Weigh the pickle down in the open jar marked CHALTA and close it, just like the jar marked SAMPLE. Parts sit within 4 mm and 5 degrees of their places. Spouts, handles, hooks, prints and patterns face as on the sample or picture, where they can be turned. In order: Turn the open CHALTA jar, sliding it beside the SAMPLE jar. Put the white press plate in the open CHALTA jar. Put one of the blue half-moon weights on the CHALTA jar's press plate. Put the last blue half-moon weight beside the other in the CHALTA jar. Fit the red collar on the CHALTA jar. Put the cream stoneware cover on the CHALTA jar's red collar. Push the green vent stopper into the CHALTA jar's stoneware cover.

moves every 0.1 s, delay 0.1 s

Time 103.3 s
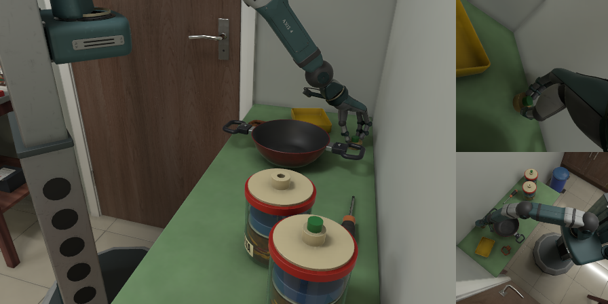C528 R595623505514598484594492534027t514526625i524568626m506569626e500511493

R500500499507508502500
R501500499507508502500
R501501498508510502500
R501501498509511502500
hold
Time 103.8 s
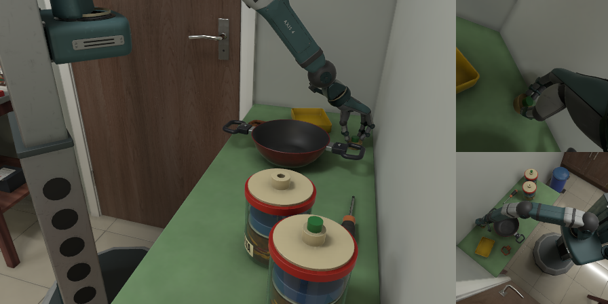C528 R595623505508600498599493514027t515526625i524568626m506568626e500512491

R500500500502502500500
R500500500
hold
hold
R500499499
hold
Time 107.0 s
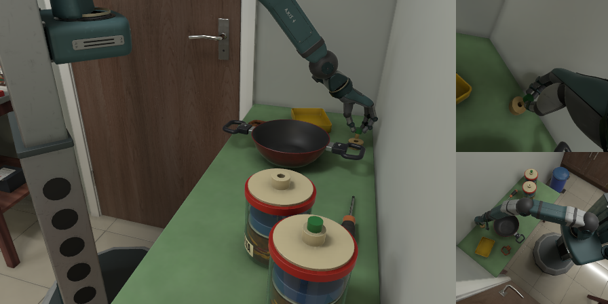C528 R595616504507600501599493510015t514541623i525571626m506571626e500505491

hold
R496491495500501500500
R491482487500502500500
R483479474500504499500
R475479463500506499500
R471481458500507499500
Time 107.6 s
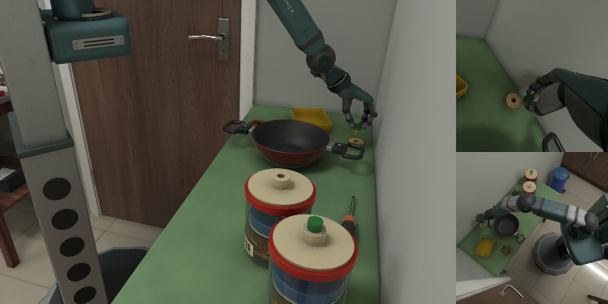C528 R591610498508600501599492506015t514541623i525571626m506571626e499495488

R470482456500507500500
R470483455500508500500
R470483455500508499500
R470484454500509499500
R470484454500509500500
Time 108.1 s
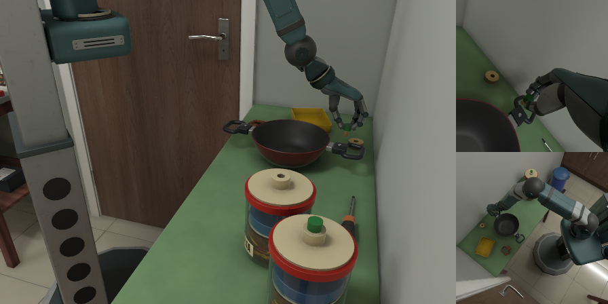C528 R576600475511599500599489492015t514541623i525571626m506571626e494476477

R470483455500509500500
R470483455500509500500
R470483454499509499500
R470483454499510499500
R470484454500510500500
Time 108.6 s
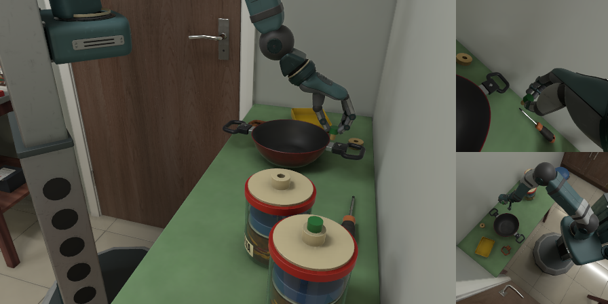C528 R560591450512599497596488475015t514541623i525571626m506571626e486464465

R469484455500510500500
R469483455499511499500
R470483454499511499500
R470483454499511500500
R469484454499511500500
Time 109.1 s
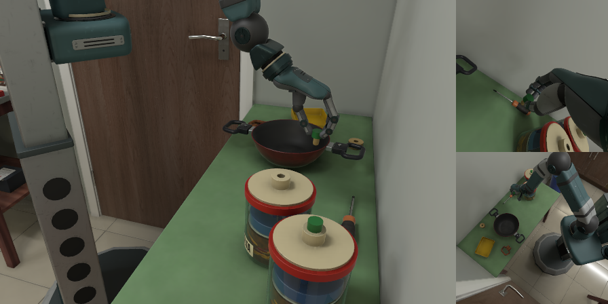C528 R542581424513599494588485455015t514541623i525571626m506571626e472453453

R469484454499511499500
R469486455499511499500
R470492456499511500500
R472501460500510500500
R482510473499506500500
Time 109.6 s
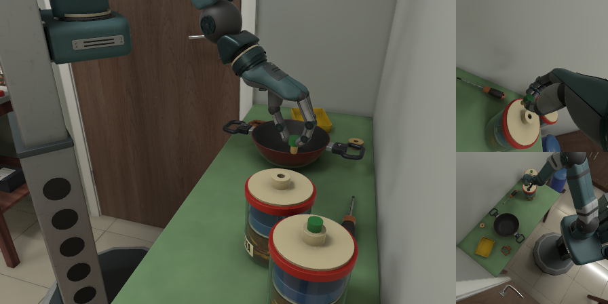C528 R528574402513599491578484439015t514541623i525571626m506571626e464449446

R492515488499503500500
R497511496
hold
hold
hold
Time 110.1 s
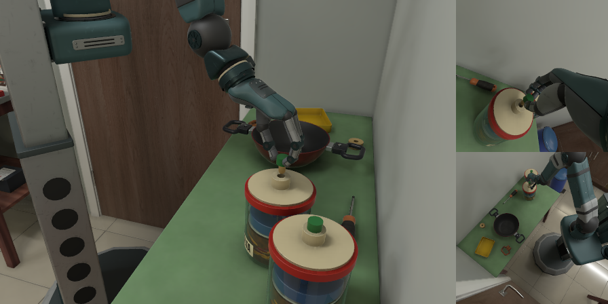C528 R523579395513599490574483435015t514541623i525571626m506571626e464452441

hold
R500504500
R500507500500500499500
R500508500
R500506500
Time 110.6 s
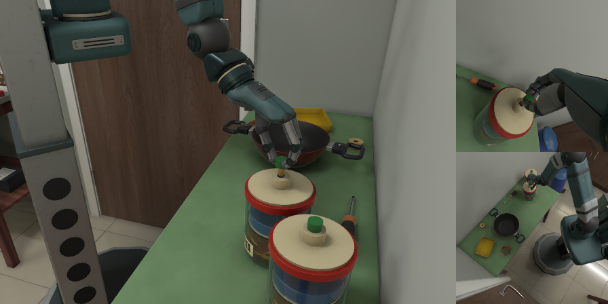C528 R523580395513599490574483435015t514541623i525571626m506571626e464453440

R500504500500500500500
hold
hold
hold
R500501500t500504499i500498500m500498500
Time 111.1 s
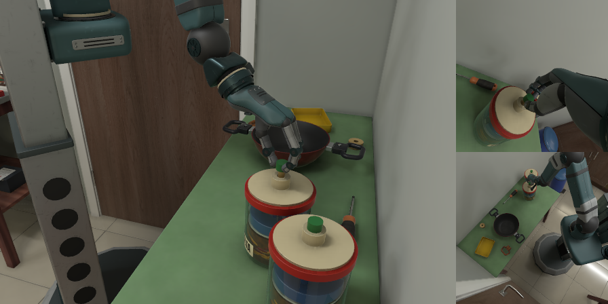C528 R523582395514598489574482435015t514541623i525571626m506571626e465455440

R501500499t501500500i500499500m500499500
R502499498t500498500i500502500m500502500
R503497498t500496500i500504500m500504500
R504493498t500486500i500507499m500507499
R503490498t501482500i499504499m500505499
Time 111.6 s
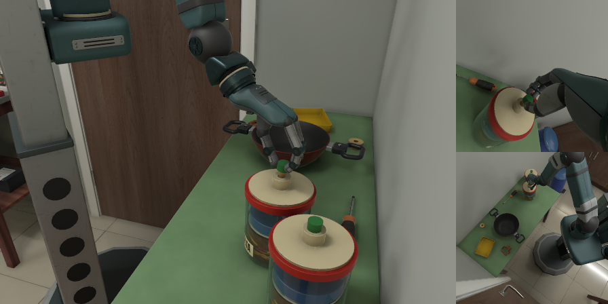C528 R524581394514599489574483435021t514538623i525574626m506574626e465454440

R502491499t501486501i499499500m500499499
R501492499t501493501i499495500m500495500
Ri500495500
R500499500m500497500
hold
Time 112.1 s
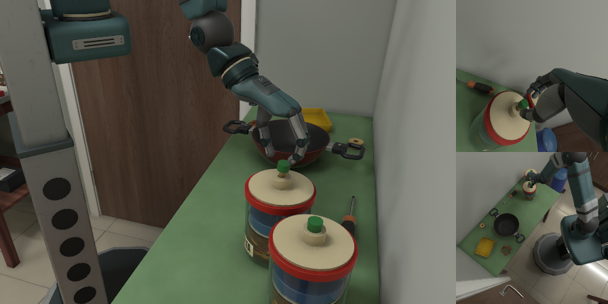C528 R525577393514598489574483435035t515522624i524572625m506572626e463452441

Ri500499500
Rt500505500i500495500m500495500
hold
Ri500495500m500495500
Rt500504500i500495500m500495500
Rt500504500i500495500m500495500
Rt500504500i500495500m500495500
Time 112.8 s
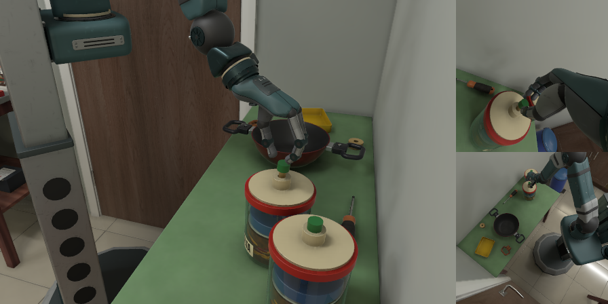C528 R525577393514598489574483435024t515527624i524566625m506566625e463452441

Rt500504500i500495500m500495500
Rt500504500i500495500m500495500
Rt500504500i500495500m500495500
Rt500505500i500496500m500496500
Rt500501500i500499500m500499500
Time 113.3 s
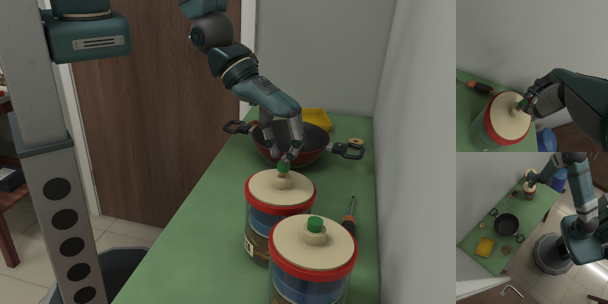C528 R525577393514598489574483435010t515533624i524558625m506559626e463452441

Rt500505499i499497499m500497499
Rt500501500i500499500m500499500
R502501498503500504500t500504499i499498499m500498499
R503503497506499508500t501507498i499497499m500497498
R502506498505499507500t500501500i500501500m500501500
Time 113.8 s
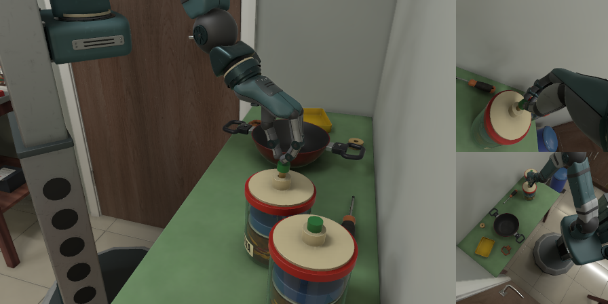C528 R525577393510599493574488434002t515538624i523555625m506555625e464452441

R501507499503499504500i501501501m500501501
R500509500t499496501i501502501
R500512499t499498501
R500514499
R501514500500500500500m501503501
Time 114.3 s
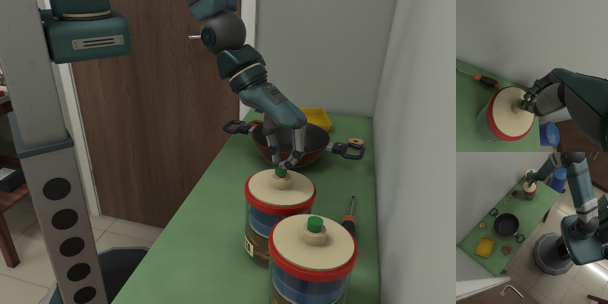C528 R525581393504600496576494435003t514536625i524556625m506553624e465454440

R500514500t501501500
R499515500m501504502
R500516500
hold
hold
R500512500m500504503
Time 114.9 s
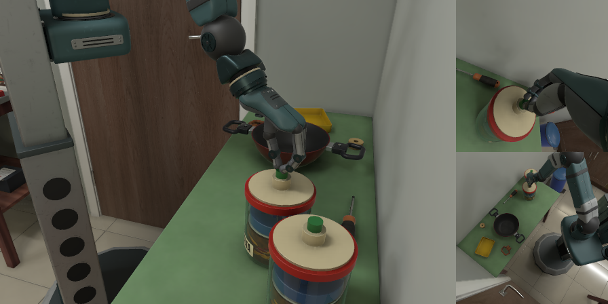C528 R526582393505600496576494435002t515538624i524556625m507555624e466456439

R500508500
R500505500
R500503500m500505503
Rm500505503
R500503500m500505503
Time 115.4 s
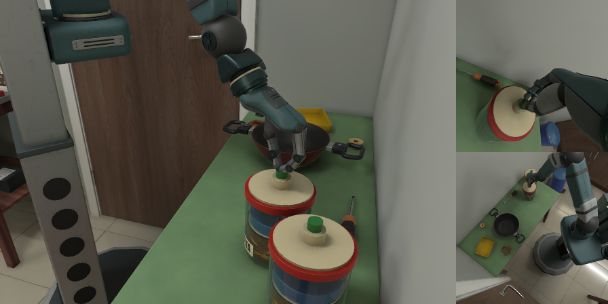C528 R526582393504600496576494435002t515538624i524556625m506555625e465455439

hold
R500503500m500506503
R500501500t500494500i500506500m500512503
R500494500t500479500i500516500m500521502
R500485500t500476499i500517500m500525501
R496477504499500499500t500486500i500512500m500514499
R490473509498500497500t500497500m500502499
R479479518495500494500m500496499
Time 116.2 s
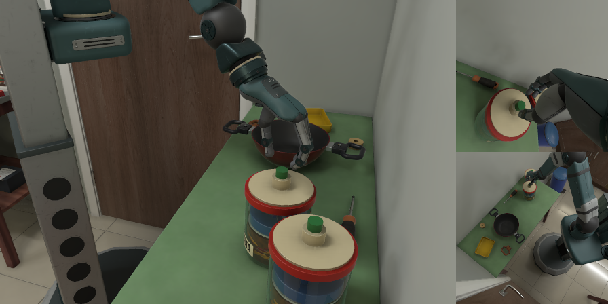C528 R525576393505600496576494435042t515517624i524572625m506578626e463451442

R470488525492500491500t500503500m500495499
R465494530491500490500
R465497530491500490500
R471498525493500492500
R479499518495500494500
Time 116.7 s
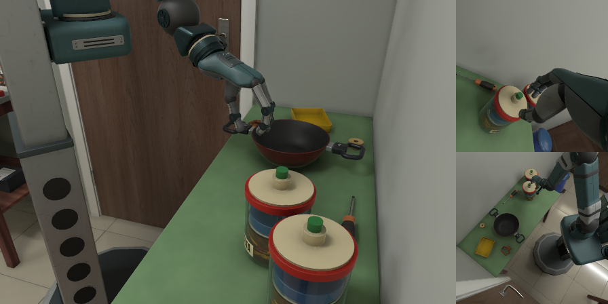C528 R510569406520596482573473437038t515520624i524573625m506573625e455442448

R489500509497500497500
R496501503
hold
hold
hold
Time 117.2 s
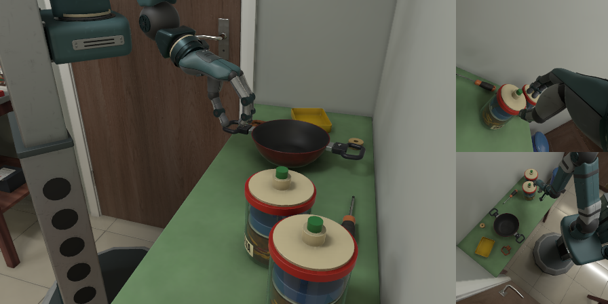C528 R504569410526594477571466438038t515520624i524573625m506573625e455442448

hold
hold
hold
hold
hold
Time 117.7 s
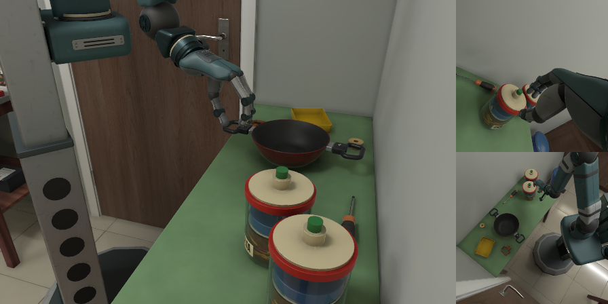C528 R504569410526594477571466438038t515520624i524573625m506573625e455442448

hold
hold
hold
hold
hold
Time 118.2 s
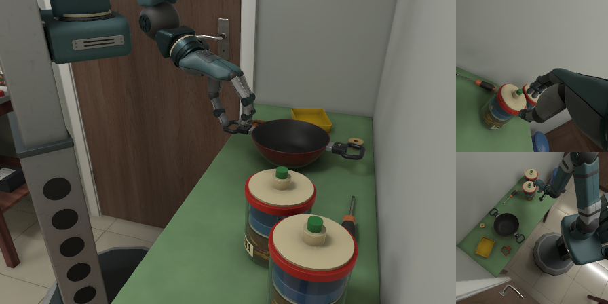C528 R504569410526594477571466438038t515520624i524573625m506573625e455442448

done
